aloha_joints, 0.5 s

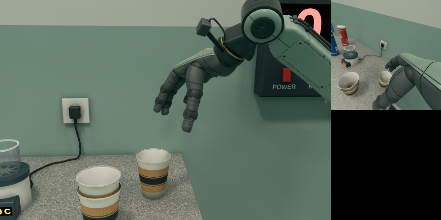R joints -94 37 88 -31 -92 72, 122 720 251, -10 37 -92, 94 33 3, 108, tips 20 -7 149, 30 119 150, 8 120 150, -13 48 80. Torso joints 745. Camera -543 797 447, 96 -8 -27, -8 -100 1
[-1.646, 0.651, 1.527, -0.549, -1.607, 1.254, 0.94, 0.020, -0.007, 0.149, 0.030, 0.119, 0.150, 0.008, 0.120, 0.150, -0.013, 0.048, 0.080, 0.745]

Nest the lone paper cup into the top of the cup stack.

[-1.493, 0.467, 1.523, -0.489, -1.196, 1.497, 0.94, 0.020, -0.007, 0.149, 0.030, 0.120, 0.150, 0.008, 0.120, 0.150, -0.013, 0.048, 0.080, 0.745]
